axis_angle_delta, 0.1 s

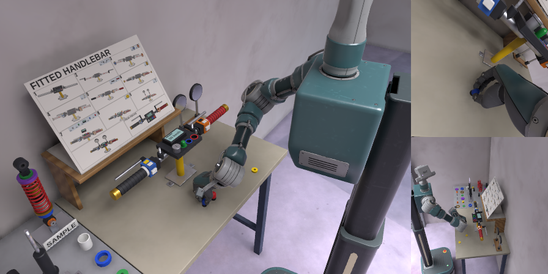R 384 20 33, 0 0 -100, 93 -36 0, 9, tips 15 35 125, 24 58 125, 7 59 126, -10 40 63, -21 39 57. Base. Camera -6 695 924, 38 -69 -62, -89 -46 -3

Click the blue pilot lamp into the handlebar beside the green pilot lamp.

position: 0.0 0.0 0.8; gripper: 0.0; thumb: 0.1 1.5 -0.5; index: -0.2 -0.6 -0.2; middle: -0.1 -0.8 -0.3; ring: 0.0 0.0 -0.2; little: 0.1 0.0 -0.2
base: 0.0 0.0 0.0
